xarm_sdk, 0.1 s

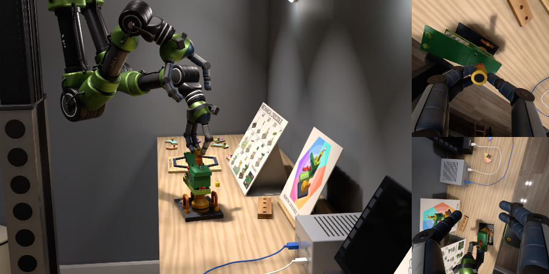R 424 -465 444, 33 -23 -92, -93 -26 -27, 65, tips 0 -42 145, 12 41 147, -12 41 146. L 459 -206 220, 0 0 -100, 55 -83 0, 19, tips 0 19 145, 12 -18 146, -12 -18 146. Base. Camera 327 -1887 650, 9 97 -23, 100 -9 -1
right.set_servo_cartesian([423.5, -464.9, 443.8, -163.6, -17.4, -79.3])
right.set_gripper_position(441)
right.move_thumb(0.0, -41.8, 145.2)
right.move_index(11.5, 40.9, 146.5)
right.move_middle(-11.5, 40.6, 146.4)
left.set_servo_cartesian([459.3, -205.7, 219.7, -179.9, -0.2, 33.6])
left.set_gripper_position(131)
left.move_thumb(0.0, 18.6, 144.5)
left.move_index(11.5, -17.6, 145.9)
left.move_middle(-11.5, -18.3, 145.7)
base.move(0.0, 0.0, 0.0)

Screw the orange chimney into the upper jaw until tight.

right.set_servo_cartesian([423.6, -465.1, 443.7, -163.6, -17.5, -79.3])
right.set_gripper_position(442)
right.move_thumb(0.0, -42.1, 145.2)
right.move_index(11.5, 41.7, 146.5)
right.move_middle(-11.5, 41.1, 146.4)
left.set_servo_cartesian([459.5, -206.3, 212.9, -179.9, -0.2, 33.6])
left.set_gripper_position(30)
left.move_thumb(0.0, 6.0, 140.1)
left.move_index(11.5, -5.2, 141.8)
left.move_middle(-11.5, -5.9, 141.1)
base.move(0.0, 0.1, 0.0)
